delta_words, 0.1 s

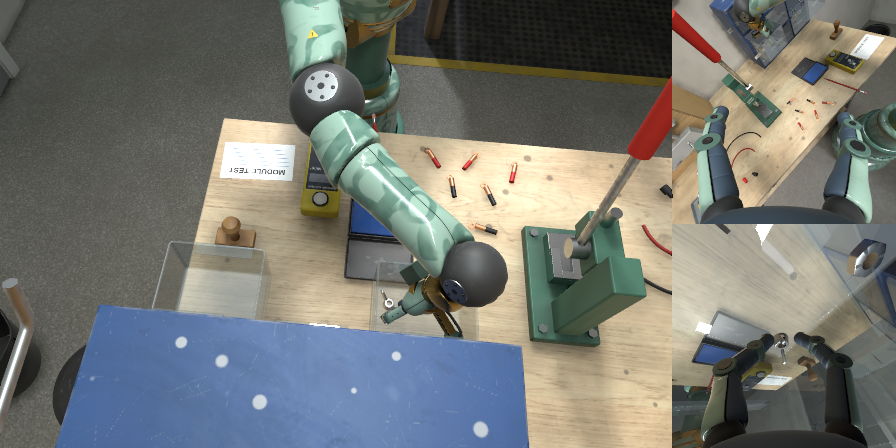R 95 650 207, -33 94 8, -76 -21 -62, 15, tips 0 -13 96, 0 13 97. L 365 401 596, -49 56 -67, -57 38 73, 83, tips 0 50 96, 0 -49 97. Camera 775, 2 89 45, 100 -3 0

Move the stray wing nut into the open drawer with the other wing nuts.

R right 0 close 9t500505500i500495500 L right 0 tipaway 0
